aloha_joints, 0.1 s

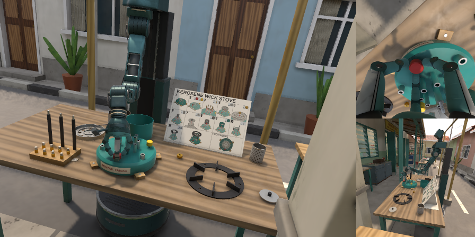R joints -19 23 87 7 -71 169, 542 174 85, 0 0 -100, -87 -50 0, 36, tips 0 -26 151, 23 13 151, -22 13 152. Torso joints 704. Base. Camera 1279 621 595, -89 -26 -36, -32 94 12
[-0.334, 0.403, 1.519, 0.126, -1.234, 2.955, 0.24, 0.000, -0.026, 0.151, 0.023, 0.013, 0.151, -0.022, 0.013, 0.152, 0.704, 0.000, 0.000, 0.000]

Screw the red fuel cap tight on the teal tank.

[-0.332, 0.398, 1.524, 0.129, -1.237, 2.951, 0.27, 0.000, -0.028, 0.152, 0.025, 0.014, 0.152, -0.025, 0.015, 0.153, 0.704, 0.000, 0.000, 0.000]
